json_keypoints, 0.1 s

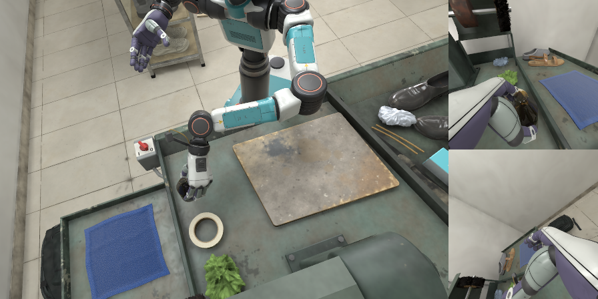R 549 -66 401, 73 67 -10, 60 -71 -38, 93, tips 15 -10 122, 21 103 119, 4 105 123, -13 105 119, -28 101 98. L 783 114 116, 38 -36 -85, -68 -73 1, 47, tips 15 -14 122, 21 -76 123, 3 -76 123, -12 -71 119, -28 -73 108. Camera 952 431 904, -38 -30 -87, -45 89 -11
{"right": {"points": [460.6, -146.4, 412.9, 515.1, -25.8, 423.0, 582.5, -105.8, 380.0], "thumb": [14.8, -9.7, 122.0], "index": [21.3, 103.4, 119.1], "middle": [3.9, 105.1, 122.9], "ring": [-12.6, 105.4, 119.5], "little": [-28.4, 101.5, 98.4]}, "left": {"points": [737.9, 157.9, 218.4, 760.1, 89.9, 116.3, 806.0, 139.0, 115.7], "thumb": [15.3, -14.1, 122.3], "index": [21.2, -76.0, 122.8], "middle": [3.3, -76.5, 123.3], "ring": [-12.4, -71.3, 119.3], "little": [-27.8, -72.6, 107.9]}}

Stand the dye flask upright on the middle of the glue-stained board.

{"right": {"points": [460.5, -146.3, 413.3, 514.8, -25.7, 423.4, 582.4, -105.6, 380.4]}, "left": {"points": [738.0, 157.7, 218.8, 765.3, 95.2, 116.7, 801.1, 133.4, 116.2], "thumb": [15.2, -27.6, 119.8], "index": [21.1, -73.4, 123.0], "middle": [3.9, -67.9, 121.3], "ring": [-12.4, -71.0, 119.2], "little": [-27.7, -72.6, 108.0]}}
